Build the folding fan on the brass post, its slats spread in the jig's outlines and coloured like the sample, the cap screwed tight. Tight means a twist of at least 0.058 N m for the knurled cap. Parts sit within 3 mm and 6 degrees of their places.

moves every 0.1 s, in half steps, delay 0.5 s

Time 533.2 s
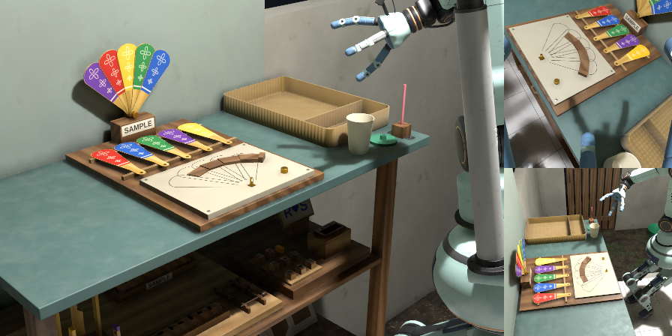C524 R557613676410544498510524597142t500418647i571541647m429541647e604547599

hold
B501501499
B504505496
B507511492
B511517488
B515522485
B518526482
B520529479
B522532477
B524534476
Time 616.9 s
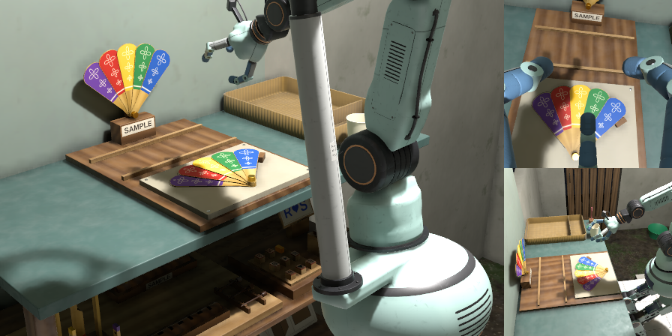C524 R482614659445558561583532545073t500455647i538522647m461522647e571548561

hold
hold
hold
hold
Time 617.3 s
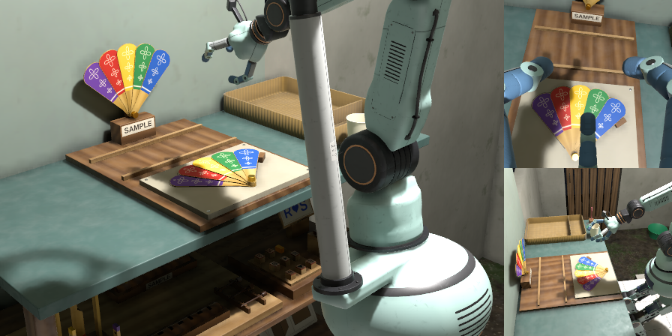C524 R482614659445558561583532545073t500455647i538522647m461522647e571548561

hold
hold
hold
hold
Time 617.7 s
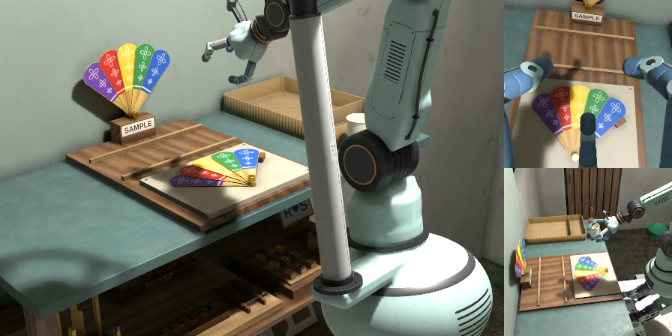C524 R482614659445558561583532545073t500455647i538522647m461522647e571548561

done
